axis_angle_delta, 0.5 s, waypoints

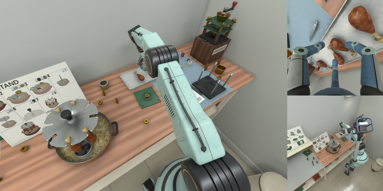R 618 -249 75, -16 -31 -94, 97 10 -20, 62, tips 0 -39 147, 34 19 146, -34 19 147. Base. Head -32 52. Camera 36 170 670, 52 -33 -79, -53 -85 0

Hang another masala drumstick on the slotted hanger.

position: -0.6 -1.3 -3.9; rotation: 0.60 -0.40 0.69 0.7; gripper: 6.2; thumb: 0.0 0.0 0.0; index: 0.0 0.0 0.0; middle: 0.0 0.0 0.0
base: 0.0 0.0 0.0
